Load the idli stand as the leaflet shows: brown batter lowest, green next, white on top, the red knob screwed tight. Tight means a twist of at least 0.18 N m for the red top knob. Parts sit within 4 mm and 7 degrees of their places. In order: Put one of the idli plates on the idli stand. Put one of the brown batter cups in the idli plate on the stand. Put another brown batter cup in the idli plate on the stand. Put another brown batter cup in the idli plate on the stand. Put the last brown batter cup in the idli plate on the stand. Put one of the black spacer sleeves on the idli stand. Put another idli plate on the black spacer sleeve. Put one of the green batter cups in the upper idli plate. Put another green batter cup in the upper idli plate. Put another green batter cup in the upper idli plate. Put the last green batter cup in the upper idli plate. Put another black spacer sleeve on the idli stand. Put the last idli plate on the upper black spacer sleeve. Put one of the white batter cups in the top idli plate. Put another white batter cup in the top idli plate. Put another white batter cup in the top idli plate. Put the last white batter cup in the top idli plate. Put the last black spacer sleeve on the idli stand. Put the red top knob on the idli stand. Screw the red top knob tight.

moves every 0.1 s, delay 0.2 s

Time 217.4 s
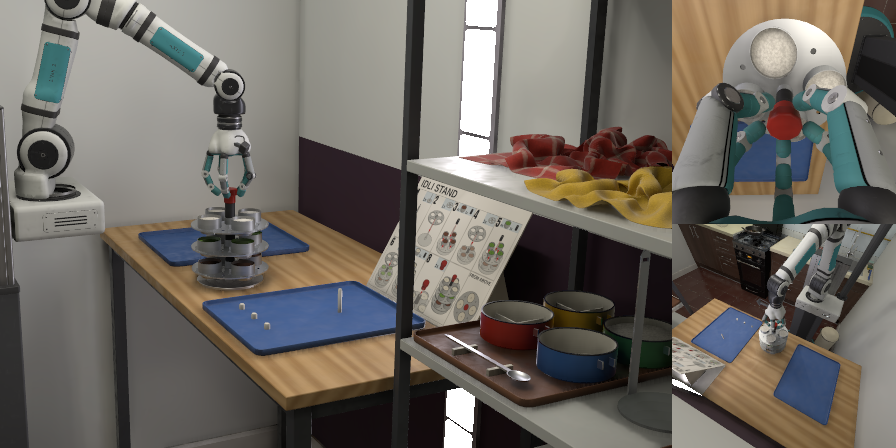C514 R438624809500600500404500529039t500473646i526491646m516523646r484522647l474492646e350512794

Rt500504500i496502500m498497500l499500500
R499500499500500500500t500499500i500499500m499499500l499500500
R499500499500501500500t500503498i495501497m498496498r505494497l506502497
R499500499501518500500t500507496i490503494m495492495r508489494l512504495
R500500499501539500500
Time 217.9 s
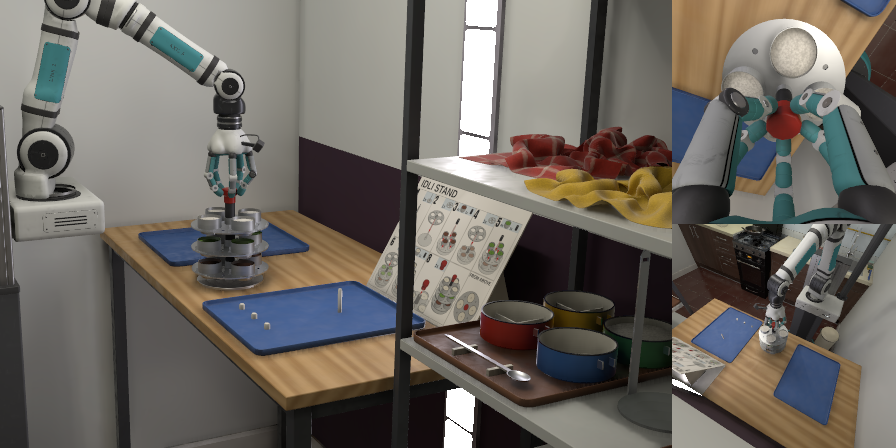C514 R438624809500600500400500508035t500475646i523492647m514521646r484521647l475492646e350512794

R500499499500550500500t500508497i490504495m494492496r506490495
R500499499500553500500t500508497i488505495m493491495r507488494l512504495
R500499499500553500500t500509496i487505494m492490494r508486493l514504494
R500499499500553500500t500510495i486505493m491489493l514504493
R500499500500554500500
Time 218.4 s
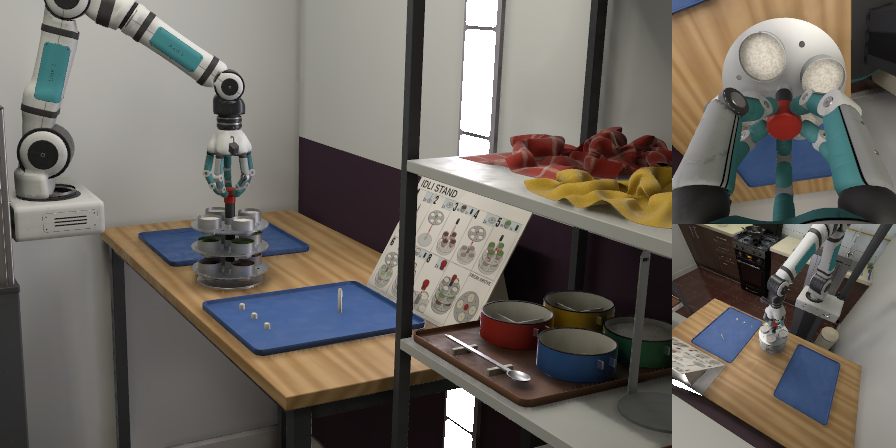C514 R438624809500600500440500580032t500477646i522493646m514520646r486520646l477493646e350512794

R500499499500554500500i486505493
R500499499500553500500
R500499499500553500500
R500499499500554500500
R500499499500554500500
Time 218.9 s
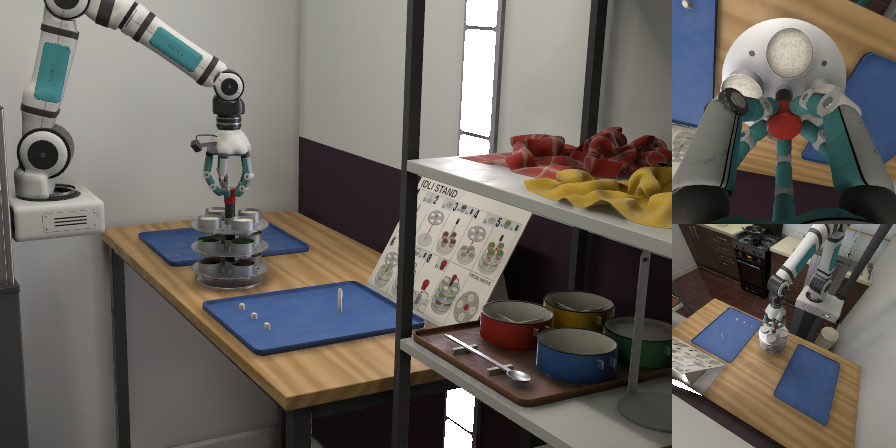C514 R437624810500600500534500594032t500477646i522493646m514520646r486520646l477493646e350512794

R501499499500553500500
R501499499500553500500
R501499499500553499500
R501499499500553499500
R500499498501554500500
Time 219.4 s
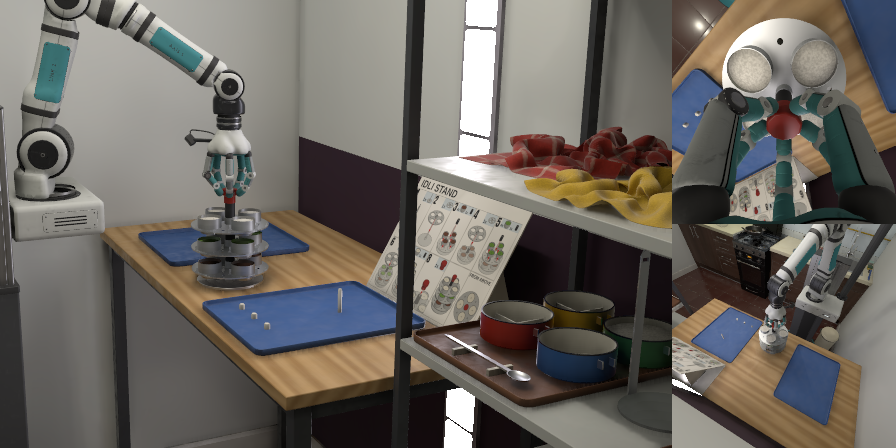C514 R437625810500600499597500524032t500477646i522493646m514519645r486519646l477492646e350512795

R500499498501554500500
R500499498500553500500
R500499498500553500500
R500499498500554500500
R500499498500554500500i486506493m492489494r507486493
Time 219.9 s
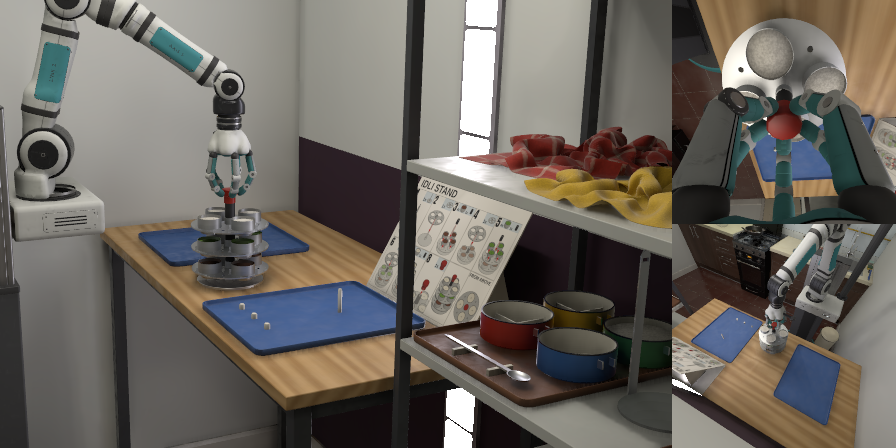C514 R438625810500600500573500432032t500477646i522493646m514519645r486519646l477492646e350512794

R500499498500553499500
R500499498500553499500
R500499498500553500500
R500499498500554500500
R499499498500554500500
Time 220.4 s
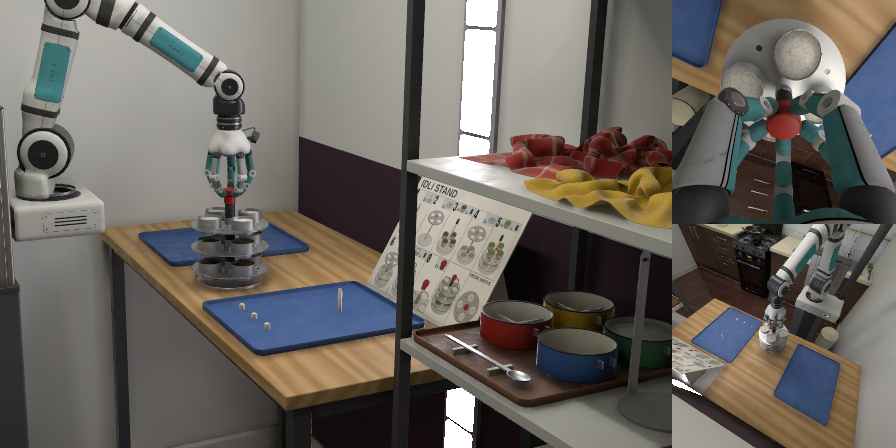C514 R438625810500600500484500401032t500477646i522493646m514519646r485519646l477492646e350512795

R499499499500553500500
R499499499500553500500
R499499499500544500500t500506498i492503497m496494497r504492497l508503497
R499499499500523499500t500501500i499500500m500499500r500499500l501500500
R500499499500507499500t500499500i501500500m500501500r500501500l499500500
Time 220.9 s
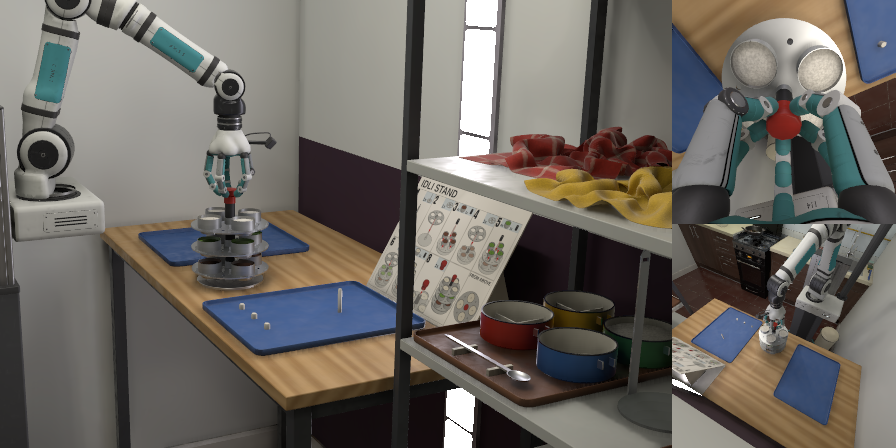C514 R438625810499600500411500455032t500476646i522493646m514520646r485519647l477492646e350512794

R500500499500501500500
Rt500499499i501500499m500500499r500500499l500500499
Rm501501499r499500499l499499499
Rt500497500i503499500m502502500r498502500l497499500
R499499499500496500500m502502500r498502500
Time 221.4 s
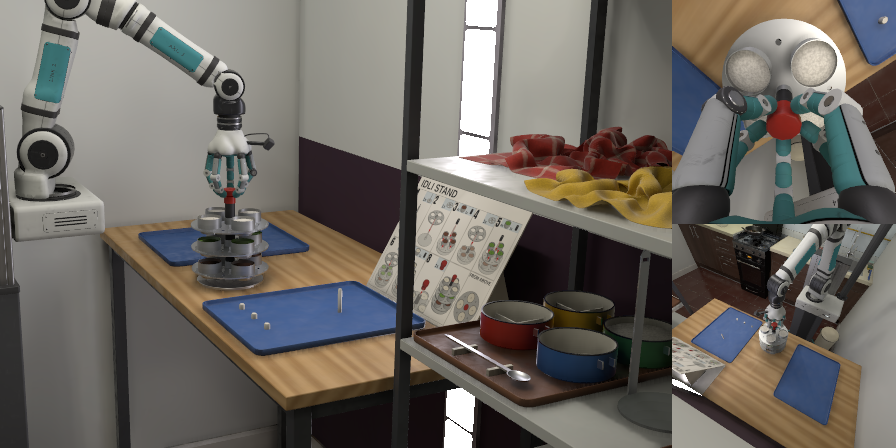C514 R438625810500600500408500461036t500474646i524492646m515521646r484521647l475492646e350512794

R499499499500478500500m501501500
R499499499500458500500i502499500
R499500499500449500500t500499500m501501501r500501500
R500500499500447500500
R500499499500447500500
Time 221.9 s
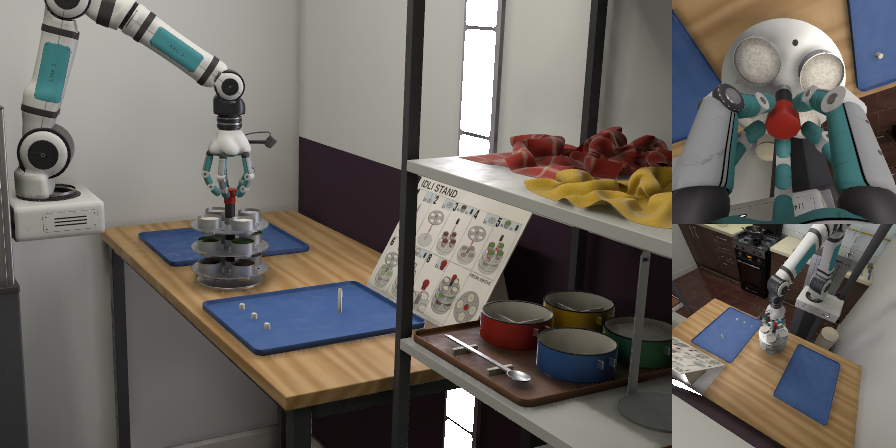C514 R438625809500600500439500421041t500472646i527491646m516523646r482523647l473491646e350512794

R499499499500447500500
R499499499500446500500
R499499499500446500500
R500499499500447500500
R500500499500447500500
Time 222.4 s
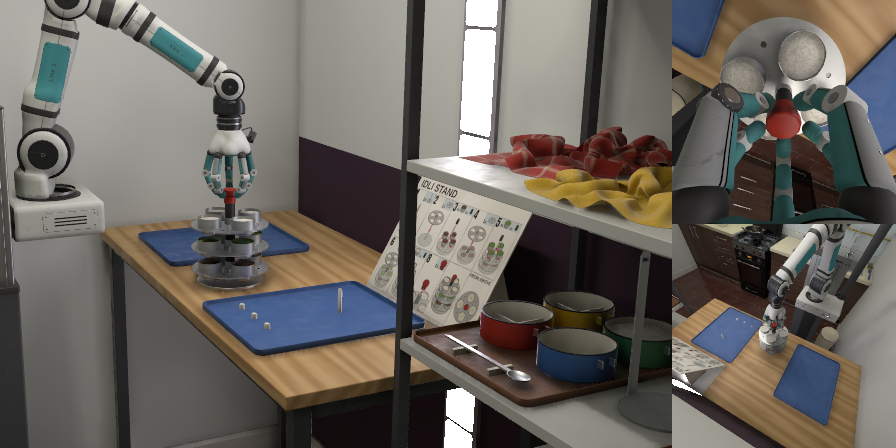C514 R438624809500600499533500406042t500471646i527491646m517524647r482524647l473491646e350512794

R500500499500447500500
R499500499500447500500
R499499499500447500500
R499499500500446500500
R500499500500446500500
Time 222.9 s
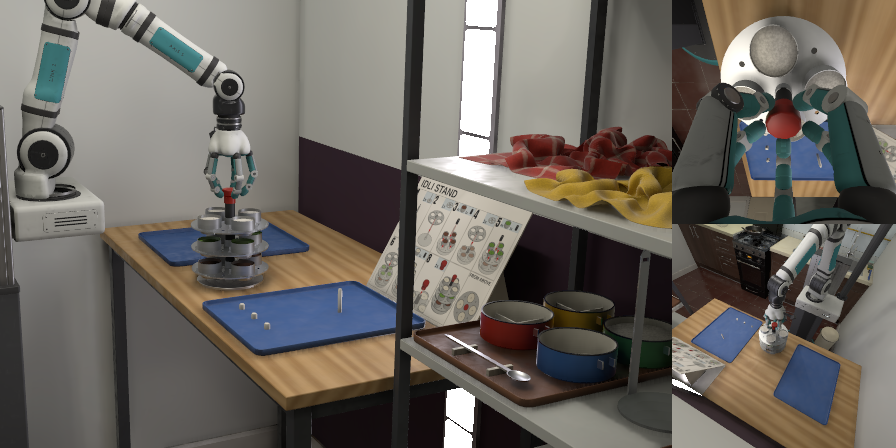C514 R438625809500600500597500475042t500471646i527491646m517524647r482524647l473491646e350512794

R500499499500447500500
R499500499500447500500
R499500499500447500500
R499499499500447500500
R500499499500447500500
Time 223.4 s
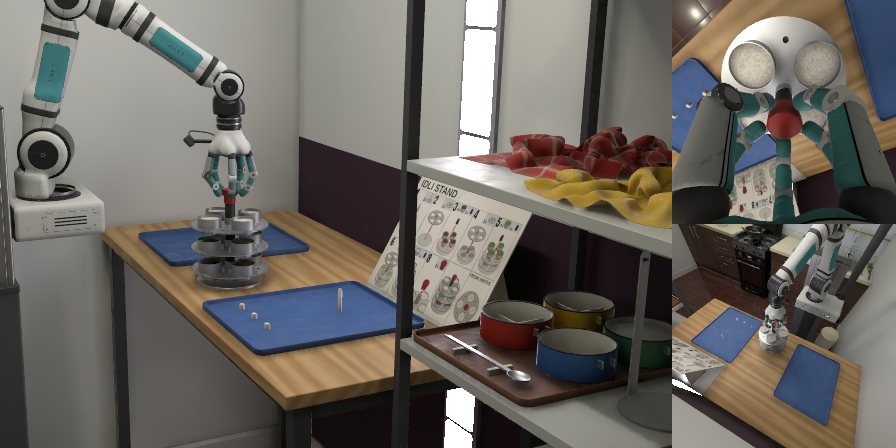C514 R438625810500600500574500567042t500471646i527491646m517524647r482524647l473491646e350512794

R500499499500446500500
R499500499499446500500
R499499499499447500500
R499499500500447500500
R500499499500447500500
